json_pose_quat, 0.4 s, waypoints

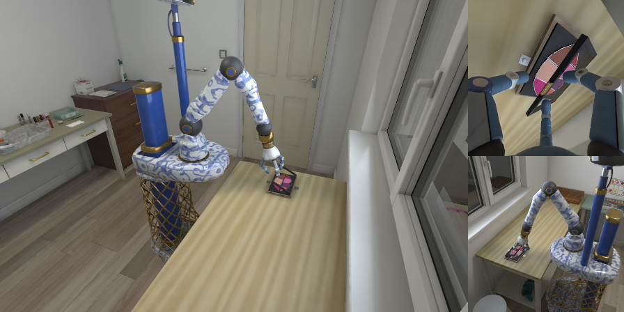R 468 123 74, 30 0 -95, 95 0 30, 60, tips 0 -38 139, 33 19 140, -33 19 140. Base. Camera 670 -980 809, -32 80 -50, 93 36 0
{"arm": {"position": [0.468, 0.123, 0.074], "rotation": [0.105, 0.699, 0.699, 0.108], "gripper": 0.060, "thumb": [0.000, -0.038, 0.139], "index": [0.033, 0.019, 0.140], "middle": [-0.033, 0.019, 0.140]}, "base": [0.000, 0.000, 0.000]}

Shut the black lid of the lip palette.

{"arm": {"position": [0.447, 0.123, 0.037], "rotation": [0.099, 0.699, 0.701, 0.101], "index": [0.032, 0.019, 0.139], "middle": [-0.032, 0.019, 0.139]}, "base": [0.000, 0.001, 0.000]}
